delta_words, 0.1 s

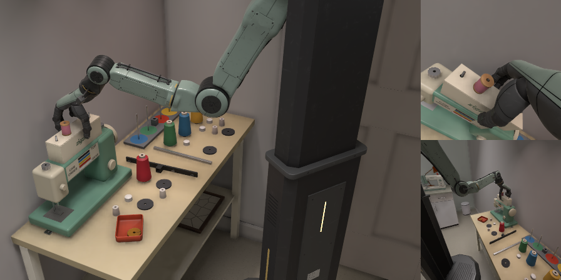R -440 822 1354, 0 100 -1, -91 0 42, 73, tips 19 10 149, 31 102 150, 8 102 150, -13 48 79. Base. Camera 1102, 0 54 84, 100 0 0

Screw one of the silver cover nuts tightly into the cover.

R up 13 open 4t500497500i499504500m500504500r500500501 B500500500
